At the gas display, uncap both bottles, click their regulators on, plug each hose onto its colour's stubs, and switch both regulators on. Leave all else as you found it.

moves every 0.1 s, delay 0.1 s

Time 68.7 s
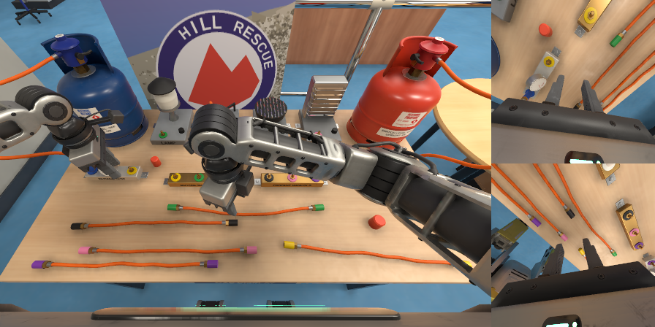C554 R494606298514599495539499592037e556570297 L410615326501600501537500407034e377549262 E500554

R492524499496485488500e472479510 L462514465491511529500
R493527504497485489500e471480507 L461514465493511529500
R494529507498485489500e469483503 L461514465494512529500
R496534509498485489500e469494496 L464518467495512528500
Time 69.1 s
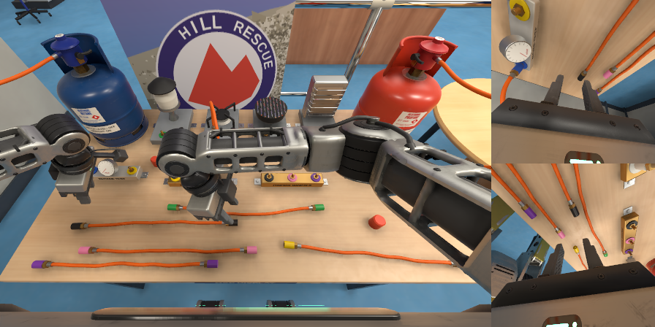C554 R491617298537593495516499599037e541559302 L391622309455589492518500402037e376549258 E500554

R497537510499486490500 L468522472497511526500
R498532506500490493500 L480523483498507519500
R499523502500495496500 L493521494499504510500
R500513501500498498500 L500513499500501504500
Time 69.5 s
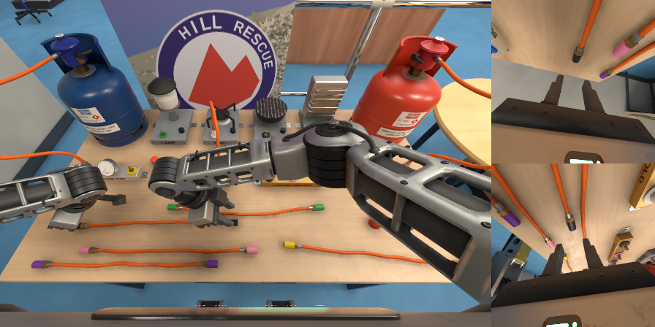C554 R490630301549587500499500600037e532561298 L381630299429570496506499400037e377553257 E500554

hold
L500500500500500500500
hold
R500502500 L500502501
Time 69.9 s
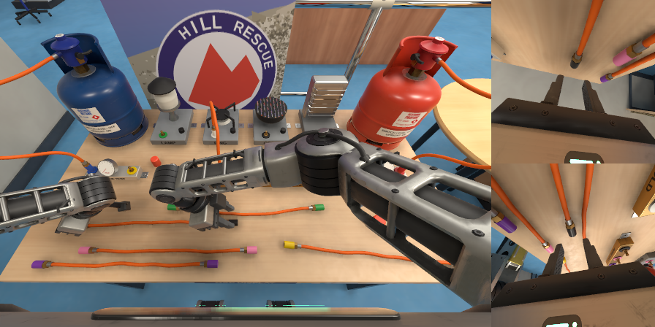C554 R490633301550586501498500600037e530562297 L381633299426568496505499400037e379556258 E500554

R500512500 L500512501
R499522500500501500500 L500522501500501500500
R499524500 L500524501
R500520500 L500521501
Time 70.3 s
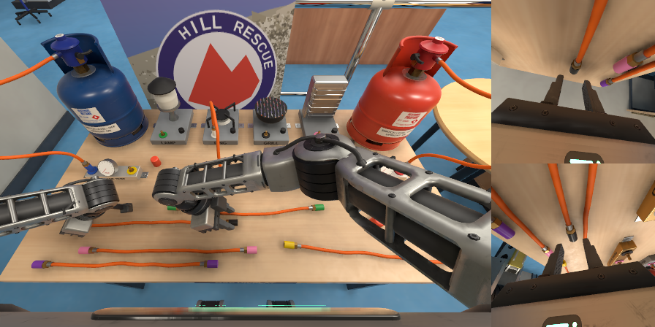C554 R490638301550587501498500600037e529564295 L380638299426568497504499400037e380558259 E500554

R500514500 L500514500
R500508500500500500489 L500507500500500500489
R500508500 L500504500
R500508497498499501473 L501502501500500499474
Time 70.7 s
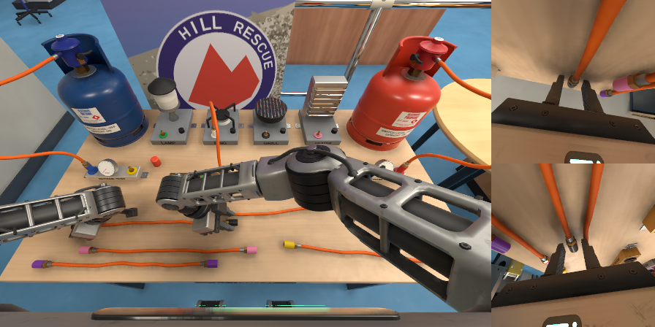C554 R490643303551586502499498600026e527566293 L380644300426567497504500400026e382562260 E500554

L500501500
R500507494
hold
hold
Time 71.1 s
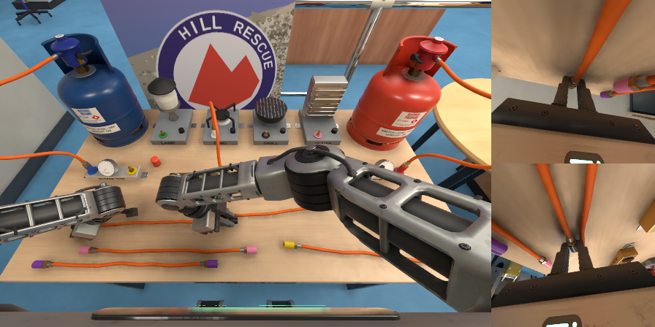C554 R490643303551586504498497600017e527566293 L380644300427568497504500400017e382562260 E500554

R500495494497501503500 L500489500500499498500
R500482494496502505500 L500476500500498496500
R501465499498503506500e520482519 L500462501500497495500
R501454501500504507500 L502455501500495493500
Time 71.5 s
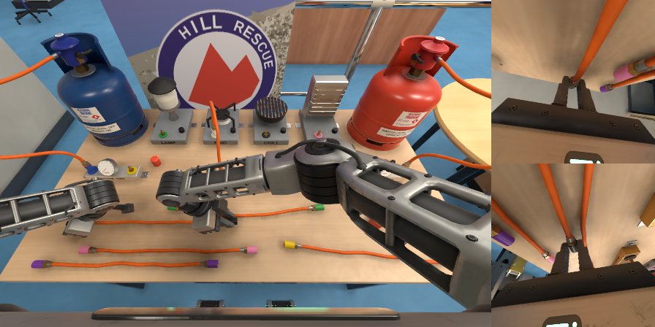C554 R490638301547588500500500600017e530565295 L381637299429571496505500400017e380559259 E500554

R501451505500505509500 L508452503501494491500
R503453510500506511500 L517455505501492489500
R507463518501507514500 L532465509502491486500e497486505
R511475526502508516500 L545476512503489484500
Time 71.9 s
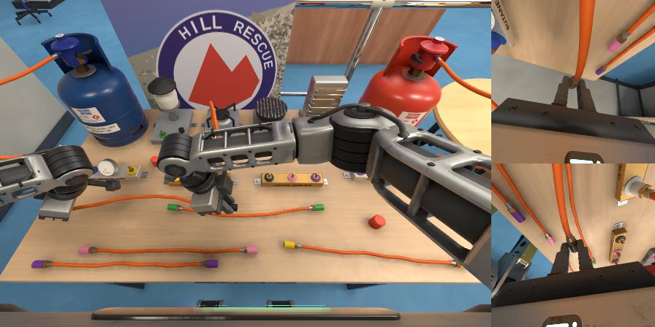C554 R491618304533594498508500600017e542556303 L386618301441580491515500401017e375548255 E500554

R512486531502509516500 L554487514504489484500
R512493534502509516500 L557494515504489484500
R513498534503508516500 L558498515505489484500
R514499534504508516500 L558499516505489484500
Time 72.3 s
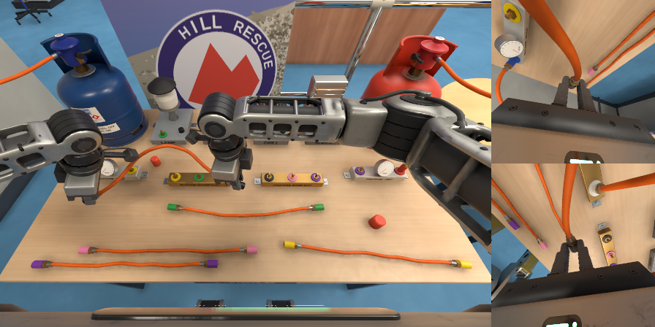C554 R497612319506600499522500598017e564553305 L412613308466593488533500406017e379551264 E500554

R513498533505508516500 L559499516506490484500
R512498534505509516500 L558498516507490485500
R513498534505509516500e530501490 L558499515508489485500
R513498534506508515500 L558499515508489485500
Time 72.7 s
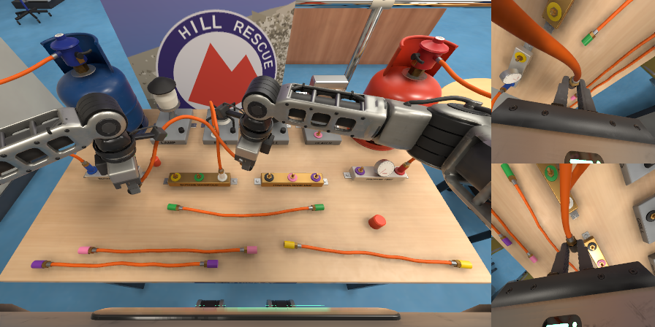C554 R501611332486599505533500594017e574555302 L434612314487599493545500411017e384556271 E500554

R513498533507508515500 L558498515509489486500
R513498533507508515500 L558498516509490486500
R514497534507508515500 L558498516510490486500
R513498534508508515500 L558498515511489487500
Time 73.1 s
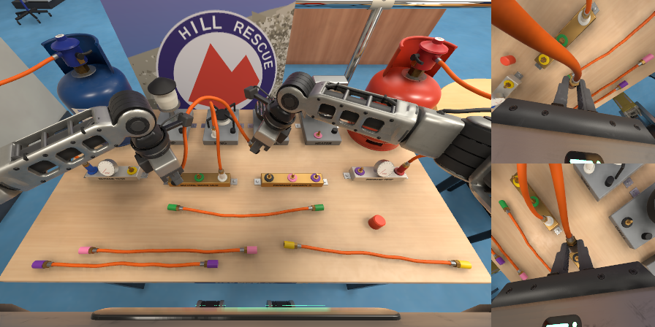C554 R507611347465592517544500590017e585557297 L459612320508600505559500419017e393564277 E500554

R513498533508509514500 L557498515511489487500
R513497533509509514500 L557498515511490488500e528517511
R512497533509508514500 L556498515511490489500
R513498532509508513500 L555497515512490489500
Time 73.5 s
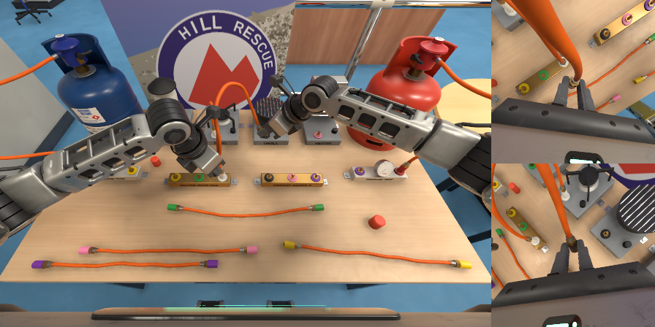C554 R513609361450580533555500583017e591560292 L483611327523594523571500430017e405572282 E500554

R512498530509508512500 L553498514512491489500
R511499529509508511500 L550499514512491490500
R510504528509507511500 L548504513512491492500
R509509527509506510500 L544510512511491493500
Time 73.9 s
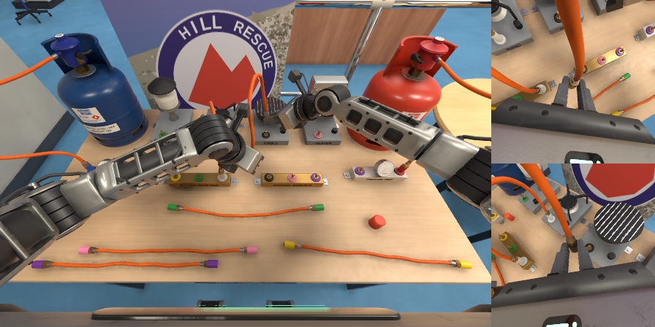C554 R518609375441563551565500576017e591565289 L508611333532583545581500442017e424581284 E500554

R506519521508506508500 L533520510510493494500
R502527514506505506500 L521528508507495495500
R499531507504503504500 L510532505505497497500
R498529504 L503531503503498499500e503507492
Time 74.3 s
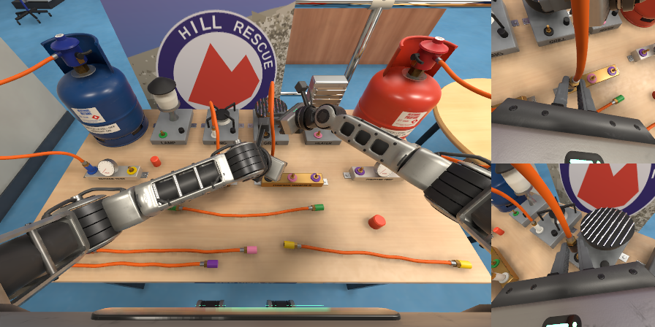C554 R520618382439553559570500571017e586571287 L519619337534576556586499449017e432586281 E500554

R498523502501501501500 L500524501
R498516501 L499516501501500500500
R500508500 L499509500
L499503500
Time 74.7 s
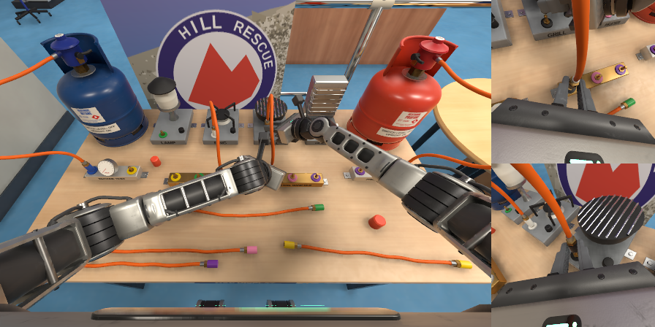C554 R519626383439551561571500571017e580577286 L519628337534574558586500449017e434588278 E500554

R500500500
hold
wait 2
R500502500
R500505500 L499501500
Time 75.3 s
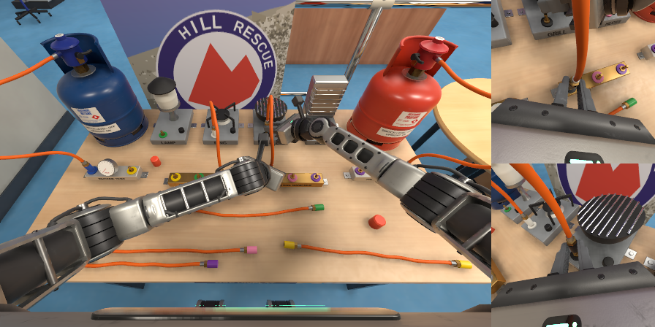C554 R519627383439551561571500571017e579577286 L519628337534574558586500449017e433588278 E500554

R500507500 L499504500
R499507500 L500506500
R499507500 L501507500
R499506500 L501507500
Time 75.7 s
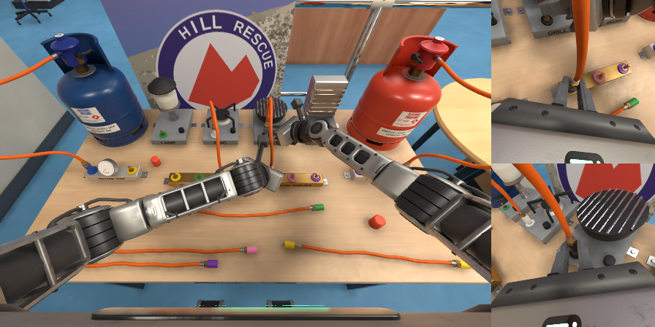C554 R519630383439551561571500571017e577578286 L519630337534574558586500449017e433588278 E500554

R499505501 L500505501
hold
hold
R500511499 L499510500
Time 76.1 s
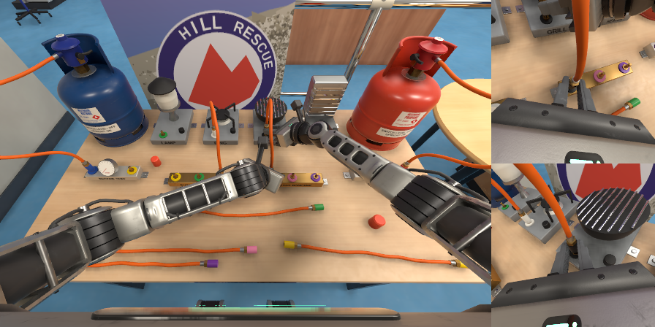C554 R519630383439550561571500571017e576579286 L519631338534574558586500449017e434589278 E500554

R500518497 L498516500
R501525495 L497521499
R501529494 L496524499
R501530494 L496524499
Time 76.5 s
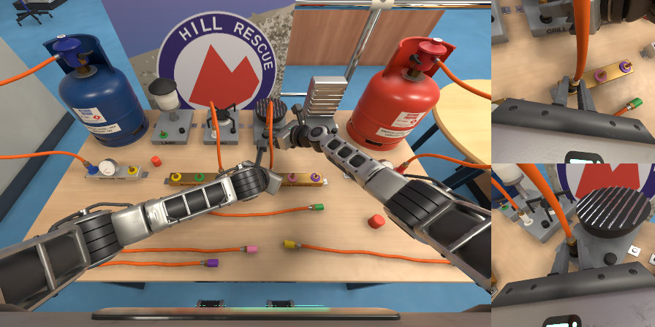C554 R519632384439547563571499570017e573581286 L519633339535571560586500449017e434590277 E500554

R500524494 L496521499
R500513497 L498512500
R499503500e509491507 L500504501
R499501500 L500503501
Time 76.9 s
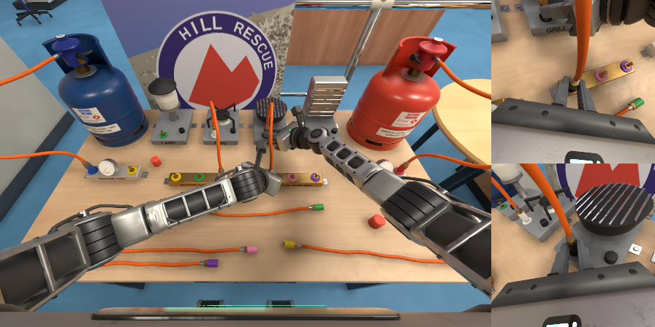C554 R519633384439548563571499570017e572581285 L519633338535572560586500449017e434590276 E500554

hold
hold
R499499500 L500500500
R499497500 L500497500
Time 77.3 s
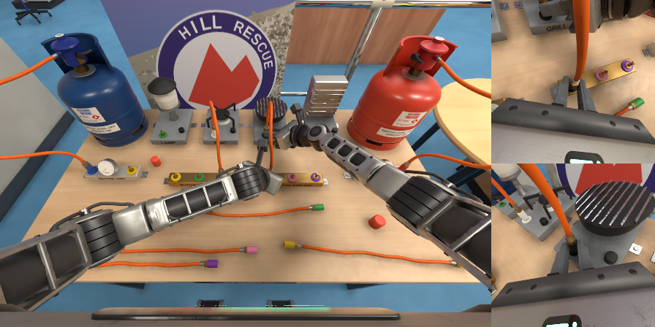C554 R519633383439550561571500570017e574579286 L519633337534574559586500449017e434590276 E500554

hold
hold
R499498500500500500514 L500498500500499500514
R499499500 L500499500
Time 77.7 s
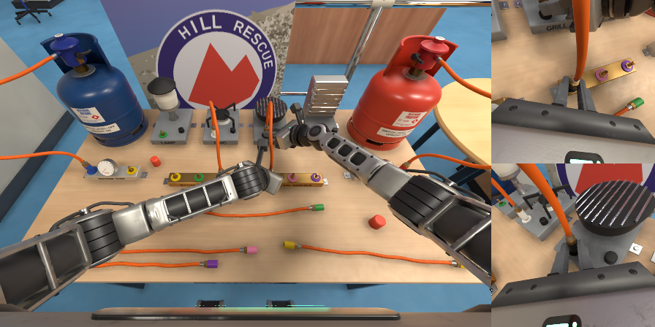C554 R519633383440551561571500570017e575579285 L519633337534574558586500449017e434589276 E500554

R500500499 L499500499500500500500
R504502498
R508494494 L498501496
R512484489 L496499492
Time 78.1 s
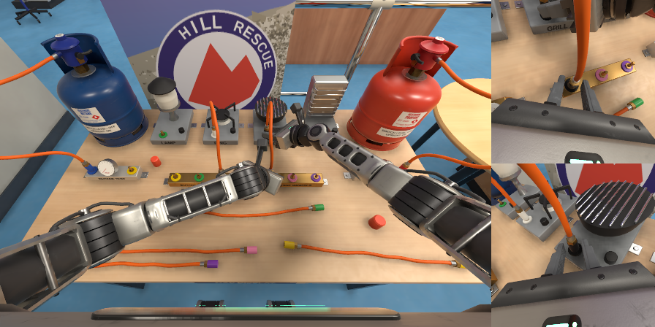C554 R519633382439551561571500570031e575579285 L519633337534574558586500450031e434589276 E500554

R518476483 L493498489
R521470478 L492497487
R523467476 L492497486
R524466475e543478482 L491496485e487500495
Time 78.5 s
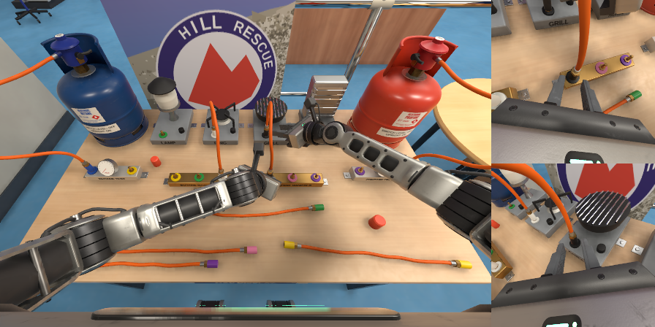C554 R527622375440551561571500570031e591575281 L516632332534574558586500450031e431590274 E500554

R525466474499499499500e540476481 L490497484500502500500
R525467472498497498500e536475480 L488498483500504500500
R525472468494495494500 L483501479499510499500
R524479466490492490500 L478504478499516498503
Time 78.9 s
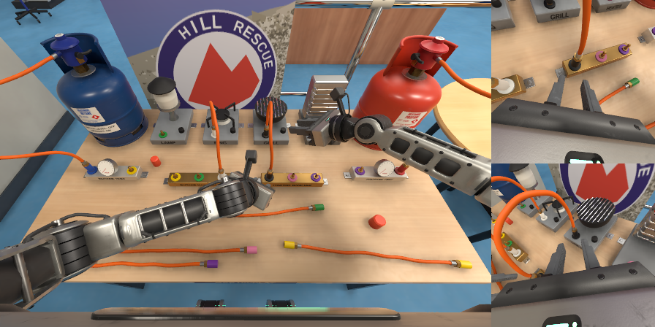C554 R538608363440554558569499572031e608564273 L511631325537574556584500446031e424590271 E500554

R518493468487489485500 L472507480498522498500
R512506473486487482503 L469508485497525499500
R508511478486488482500 L466505493496524502500
R506510482488489483500 L465502499495521505500
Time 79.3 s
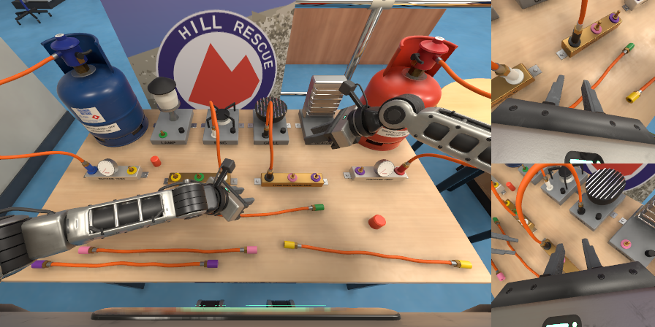C554 R545606350447576538557499582034e615555270 L499633317553575539563496422034e405581270 E500554

R505509485490490484500 L464499504496518507500
R505508486491491484500 L462497507496516509504
R505509484491491483500 L458496509496516512500
R505510482491490481500 L456496509495517515500e491465515
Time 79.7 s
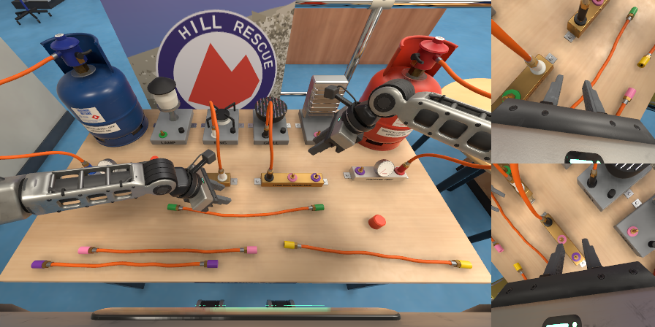C554 R548610343464591519545499589034e612553275 L483633319552583521541497409038e394564277 E500554

R505511479491489479500 L455499506494517520500
R505512477491488477503 L457500503494516524500
R504512476492487476500 L463502498495513527500
R504511476494488477500 L469503496496510528500
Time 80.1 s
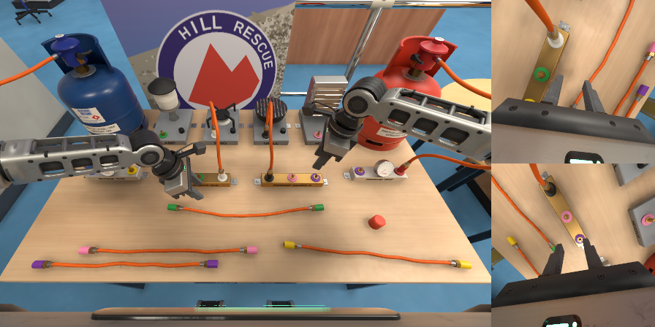C554 R550615334493600503529500596037e607552282 L464632322527596504519499402038e392553283 E500554

R504511477495489479500 L474501494497508529500
R504510479496490480500 L478498493497506530500
R504510480497490480500 L482495492498505530500
R504510480498490481500e484503512 L485493492498505530500e532497524
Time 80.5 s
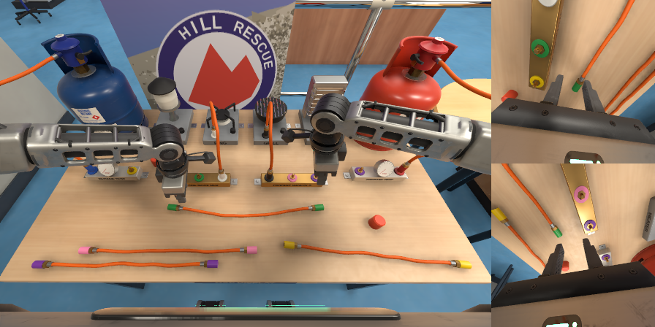C554 R552619324524597497513499599037e600554289 L453632319485599498508500400038e399550291 E500554

R504511481499491482500 L487491491499505530500e536498523
R505511482500491483500 L488491491499505530500
R504516482500491482500 L489495491499505530500
R504520484500491483500e476507511 L491501492499505528500
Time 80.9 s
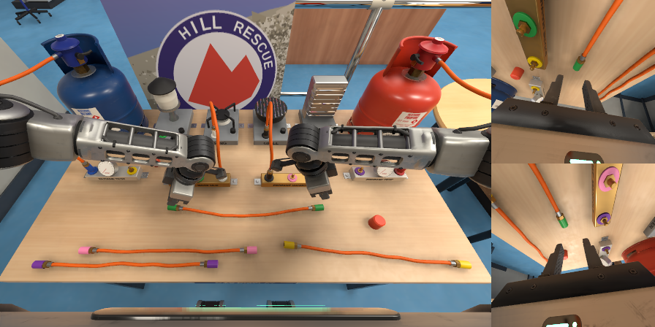C554 R554624316549587502499499600037e593556293 L448629315445583500501500400038e413550300 E500554

R502521491500494488500e479505510 L495510495500504519500
R501519497500497493500 L498515498500503509500
R500512499 L499512499
hold
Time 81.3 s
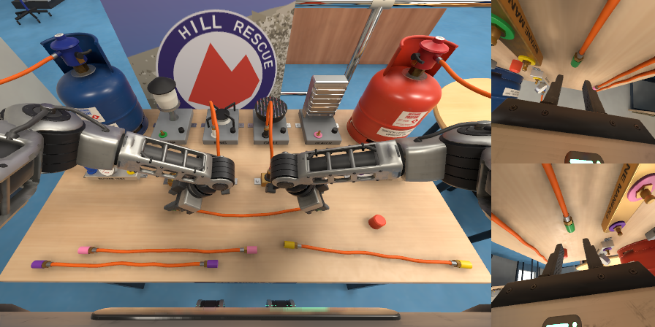C554 R554632313562578506491500600037e585559296 L446632313427568503495499400038e426555303 E500554

hold
hold
R499512500 L499511500500504500500
R499524500 L499522499500508500500
R499526499 L500525499500506500500
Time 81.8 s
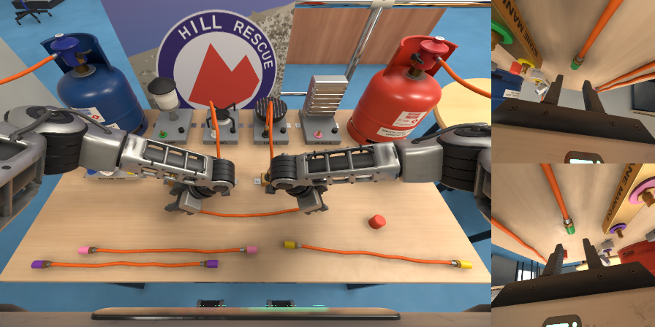C554 R554634313562578506491500600037e584560296 L445635314427568505493499400038e427557302 E500554

R499521500 L500521500
R499514500 L500514500
R500507500500500500489 L500507500500501500488
R500503500 L501503500
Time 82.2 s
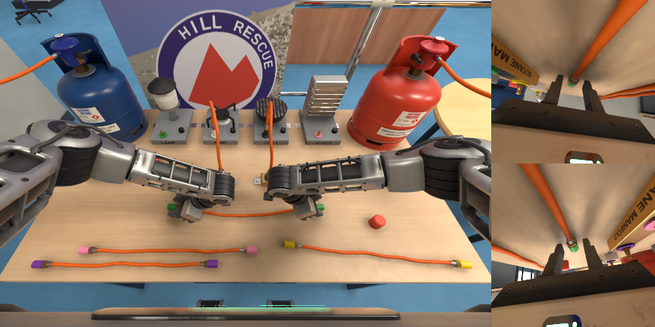C554 R554643313562578506491500600037e581565295 L445643313427568508488499401038e429562300 E500554

R500502500500500500474 L500502500500500500473
hold
L500501499
R500500501
hold
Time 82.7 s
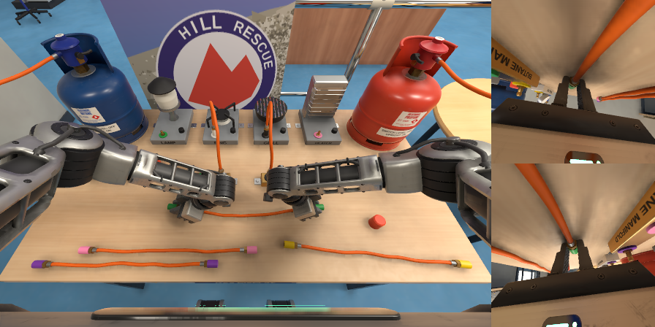C554 R554644313562578505491500600017e580565295 L445644314427567509487500401017e430562300 E500554

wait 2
R500489500500502502500 L500490499499499498500
R500476500500503504500 L500478499499497496500e486482505
R500463500500505505500 L500464501500495494500e480474506
R499456500500506506500 L500456501500494493500e476472504
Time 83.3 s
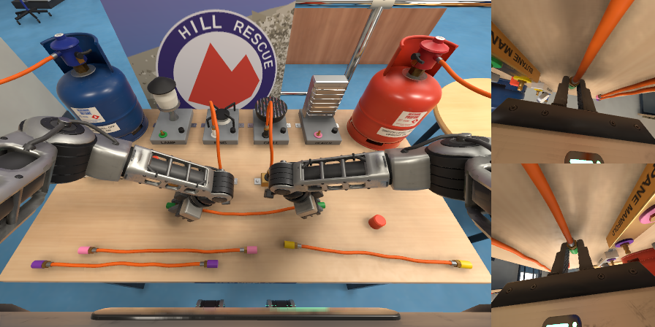C554 R554639313560580504493500600017e583563295 L445640313429570508489499401017e427559301 E500554

R495452501500508509500e518471504 L499453504499493492500e473470502
R488453503500510511500e513462509 L499455508499492489500e474465501
R474459506501514515500e505466510 L497463518500489485500e473464498
R460468509502518519500e498481507 L496474529501485481500e471472493
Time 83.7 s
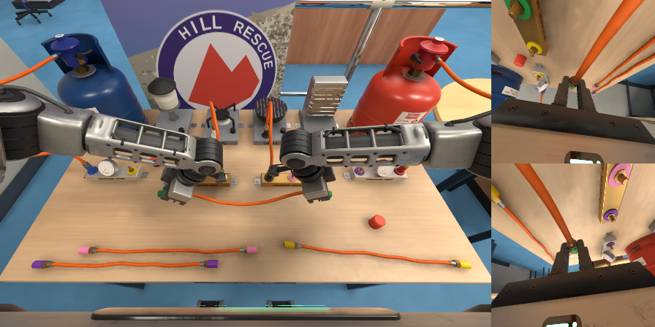C554 R551620314549587499505499600017e591551297 L445621315438578501499500400017e416546302 E500554

R449479512503520521500e493497505 L494485537502483479500
R443488513505520522500e488505505 L493493540504483478500
R441493513508520522500e488508504 L491496540506483478500e476503484
R441493512510520522500e487515501 L489496539507483478500
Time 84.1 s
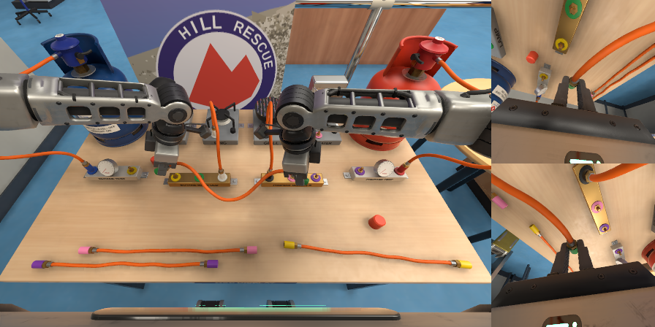C554 R531610318521598493532500595017e588547299 L443613329465593491522499402017e404537298 E500554

R442494512511520521500 L486496538509483479500
R443496511513520520500 L485495539510482479500
R445498511515519519500 L484496538511482480500
R447499511516519518500 L483496539513483480500
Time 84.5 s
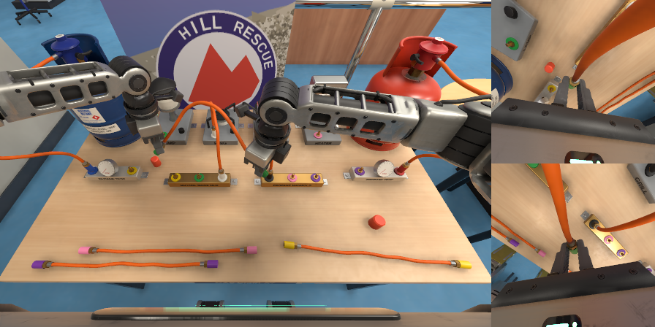C554 R507608323490599508559499581017e582553300 L438611346498600498546499411017e396539292 E500554

R449501512517520517500 L482496539515483481500
R451502513518520516500 L482496540515483483500
R453503514519520514500 L483497540516483484500
R455503514519520512500 L484499540516484485500
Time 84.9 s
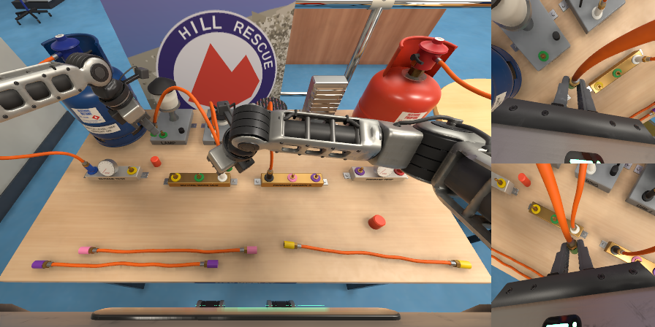C554 R485608329473589537580500560017e571562300 L430610363523595521567500426017e391543286 E500554

R458507514519519509500e454520493 L484504538516485487500e501512497
R463513513518518507500e454518490 L487511535515486489500e505514499
R474522510515513505500e464517487 L492521525512489492500
R485530507510508503500e476516485 L497529515508493495500
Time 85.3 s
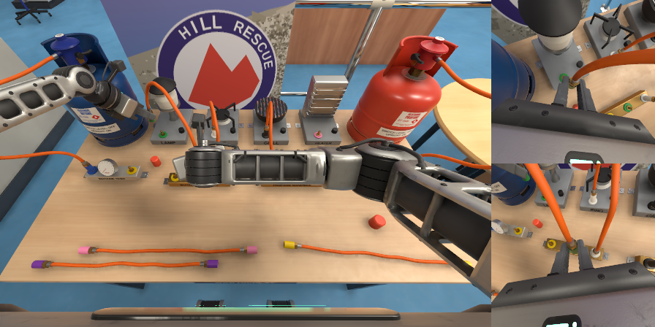C554 R467610335475571565594500535017e552570296 L423611379533582548582500443017e391548285 E500554

R494533505506505501500e486513487 L501533508505496497500
R499531504504503500500 L503531504503498498500
R501523502 L502524501
R501515501501500500500 L501515500501499500500
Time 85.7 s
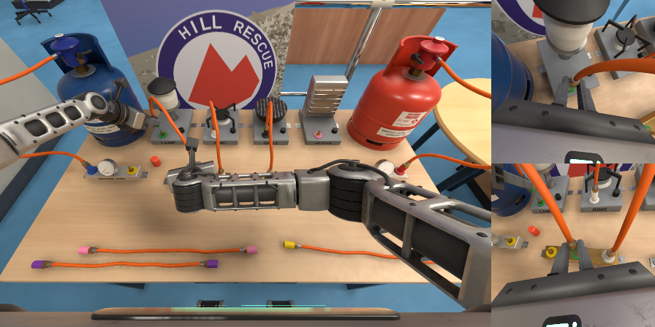C554 R462623337480563575596500526017e544576291 L422624384534575557586500449017e396557285 E500554

R500508501 L501508500
hold
hold
hold
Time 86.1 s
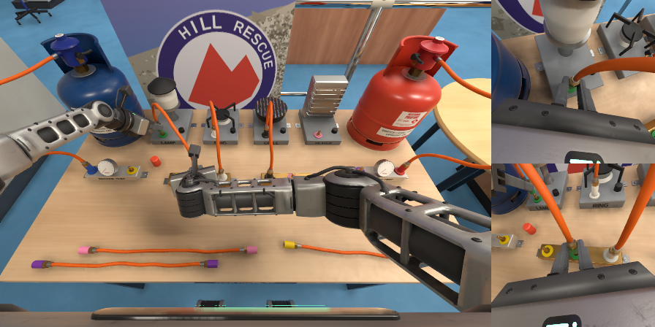C554 R462627337480563575596500526017e544578289 L423628384533574558587500450017e398559286 E500554

R501502500 L500500499
R501505500 L500501499
R500507500 L500504500
R500507500 L500506500
R500507501 L501507500
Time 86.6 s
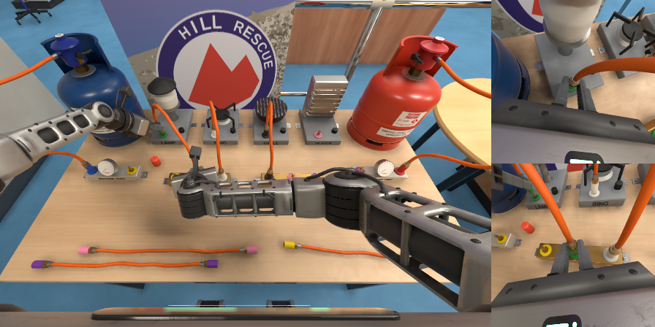C554 R462629338480563575596500526017e543578289 L423629384533574558587500450017e399560286 E500554

R500508501 L500507501
hold
L500503500
R501503500499501500500
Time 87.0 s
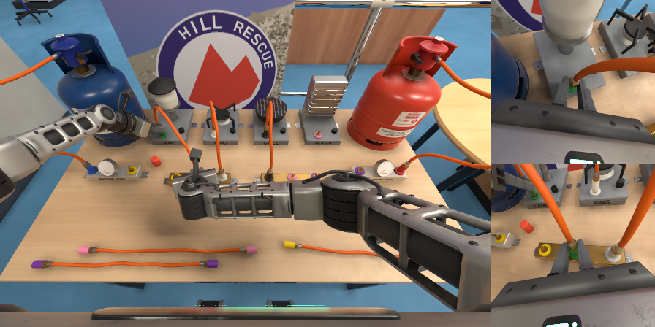C554 R462631338479562576596500527017e543579288 L423631384533574558587500450017e400561286 E500554

hold
hold
R502510500 L500510498
R503518500 L501518497
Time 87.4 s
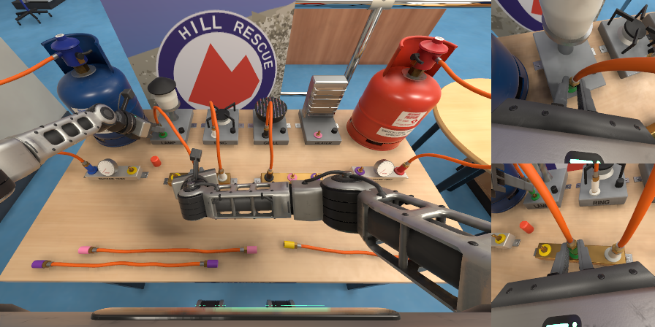C554 R462631338480562576597500526017e543579288 L423631384533574558587500450017e400561286 E500554

R505523500 L501525495
R506526500e499503496 L501528494
R506527500 L502529493
R506523500 L501523494
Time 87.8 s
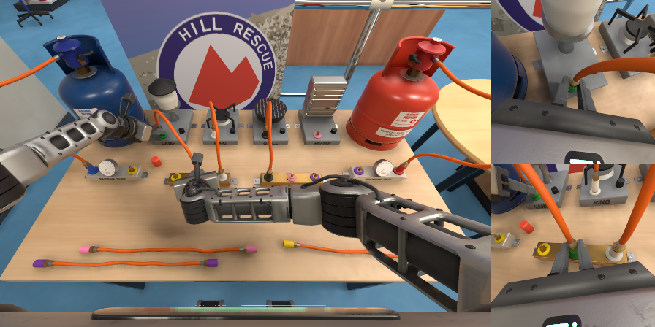C554 R462633339478558578596501526017e542580288 L422634385533572561587502451017e402565287 E500554

R503513500 L501515496
R501505500 L500506499
R501503500 L500504499
L500503499
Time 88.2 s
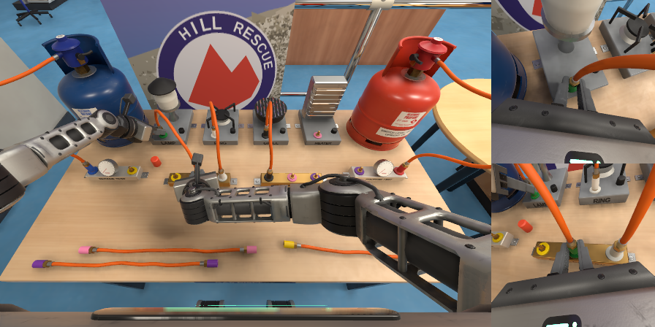C554 R462633338479560577597500526017e542580287 L423633384534573560587501450017e402564286 E500554

hold
hold
R501502500498500499500 L500500499
R500501501497501499500 L500498499
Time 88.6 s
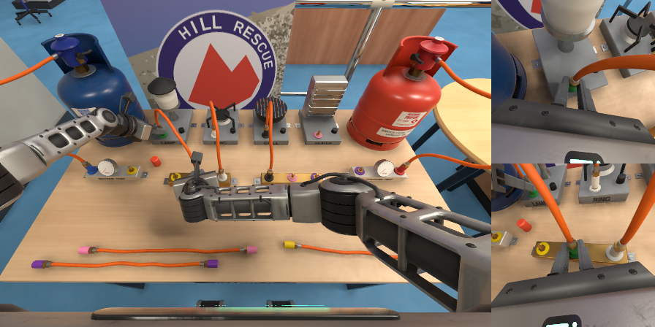C554 R462633338480562576597500526017e542580287 L423633384534574559587500450017e402563286 E500554

L500497499
hold
hold
R501503501499500500514 L500498499499501500514
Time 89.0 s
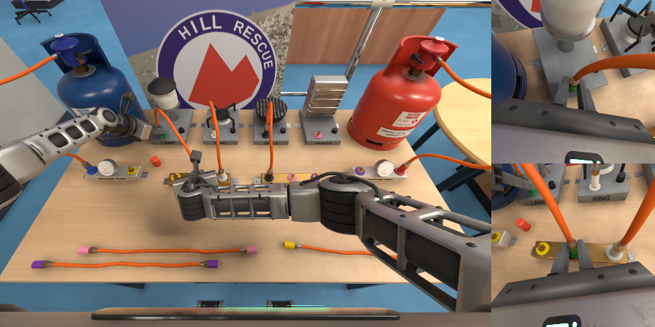C554 R462634338481563575597500525017e542579287 L423633384533574558587500450017e402563286 E500554

L500499499
R500503500 L500500499
R500501498 L499499499500500500500
R501499494 L497490496
